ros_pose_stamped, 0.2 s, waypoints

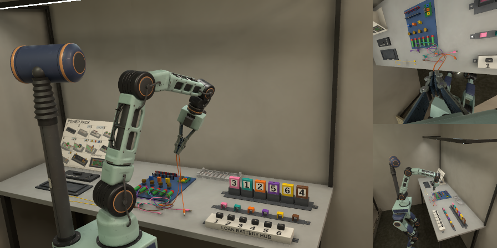R 455 97 1149, -16 40 -90, 35 -83 -43, 1. Base. Camera -633 -887 1644, 73 63 -26, 64 -77 -6
pose: {position: {x: 0.4554, y: 0.0967, z: 1.1494}, orientation: {x: -0.956, y: -0.192, z: 0.041, w: 0.218}}
gripper: {position: 0.0006}
base: {forward: 0.0000, left: 0.0000, turn_left: 0.000}

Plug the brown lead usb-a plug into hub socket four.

gripper: {position: 0.0000}
base: {forward: -0.0002, left: 0.0000, turn_left: 0.000}
